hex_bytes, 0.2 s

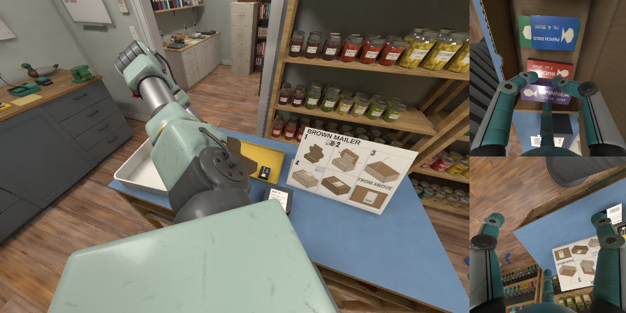R 422 274 1, 0 100 0, -26 0 96, 142, tips 0 -82 147, 71 41 147, -71 41 147. L -69 597 396, 0 100 -2, -22 2 98, 41, tips 0 17 146, 25 -13 151, -36 -22 149. Base. Head 75 47. Camera 699, 0 73 68, 100 0 0

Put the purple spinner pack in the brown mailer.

8008008008008008000008008008008008008008008008008188319B57E37F581FCFA800800800800800800800800800800800800800800
